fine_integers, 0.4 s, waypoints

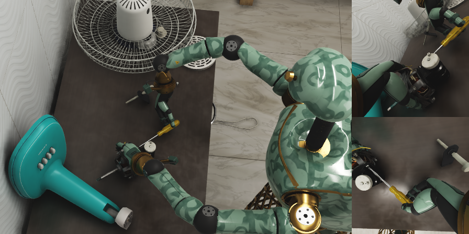R 426 -169 47, -49 75 -45, 37 -29 -88, 10, tips 12 26 104, 17 49 106, 3 49 105. L 532 -36 48, 14 -10 -99, -68 72 -17, 71, tips 3 1 103, 19 -84 106, 3 -81 105. Camera 373 714 1615, 2 -50 -86, -100 -9 3
42585,-16888,4662,-19092,-7357,2622,1034,1201,2648,10436,1709,4943,10594,336,4941,10516,53167,-3643,4844,-11298,28289,-2256,7062,336,59,10344,1853,-8441,10564,350,-8084,10525

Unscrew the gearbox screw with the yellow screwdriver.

42744,-16745,5004,-24494,-10197,38,51,1507,4346,9844,1673,3665,10103,352,4390,10256,53057,-3821,4420,-11217,28341,-2361,5588,1461,-4727,9356,1698,-5363,10748,346,-6369,10376
